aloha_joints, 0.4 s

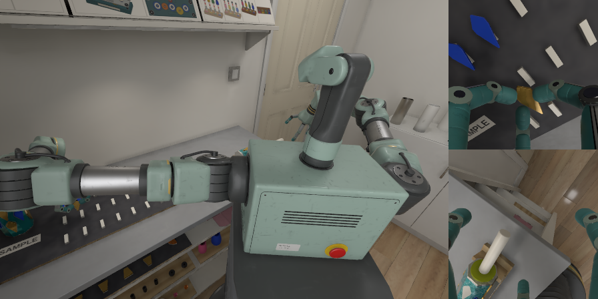R joints 102 22 -120 47 -75 69 -42, 724 -206 137, 29 24 -93, -72 -59 -38, 138, tips 0 -77 146, 67 39 147, -67 39 147. L joints 66 112 -87 85 -103 85 -114, 163 723 65, 0 0 -100, 48 -88 0, 20, tips 0 21 133, 14 -9 133, -14 -9 132. Torso joints 333. Base. Camera -335 196 659, 84 0 -54, 3 -100 5
[1.144, 1.959, -1.510, 1.483, -1.804, 1.478, -1.997, 0.14, 0.000, 0.021, 0.133, 0.014, -0.009, 0.133, -0.014, -0.009, 0.132, 1.778, 0.389, -2.092, 0.822, -1.307, 1.210, -0.734, 0.97, 0.000, -0.077, 0.146, 0.067, 0.039, 0.147, -0.067, 0.039, 0.147, 0.333, 0.000, 0.000, 0.000]

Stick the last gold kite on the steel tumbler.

[1.108, 1.912, -1.271, 1.870, -1.967, 1.666, -1.842, 0.03, 0.000, 0.014, 0.128, 0.011, -0.003, 0.130, -0.013, -0.005, 0.131, 1.778, 0.388, -2.092, 0.821, -1.307, 1.210, -0.734, 0.97, 0.000, -0.077, 0.146, 0.067, 0.039, 0.146, -0.067, 0.039, 0.146, 0.333, 0.000, 0.000, 0.000]
